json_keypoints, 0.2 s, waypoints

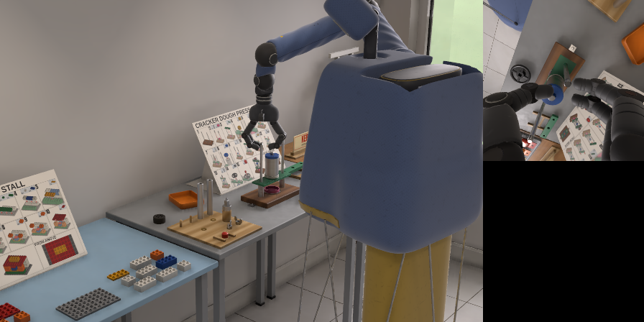R 649 -148 946, 0 0 -100, 82 58 0, 30, tips 0 -28 159, 15 25 161, -15 25 160. Base. Camera -1338 1730 1815, 71 -63 -32, -66 -75 0
{"arm": {"points": [649.4, -147.9, 1066.1, 628.4, -162.7, 946.2, 669.5, -133.7, 946.0], "thumb": [0.0, -27.9, 158.5], "index": [15.2, 24.7, 160.6], "middle": [-15.2, 25.0, 160.4]}, "base": [0.0, 0.0, 0.000]}

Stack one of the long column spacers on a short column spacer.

{"arm": {"points": [637.6, -103.1, 1068.7, 617.5, -116.4, 948.8, 656.5, -90.4, 948.5], "thumb": [0.0, -24.9, 158.5], "index": [15.2, 23.3, 160.7], "middle": [-15.2, 23.8, 160.5]}, "base": [0.0, 0.0, -0.001]}
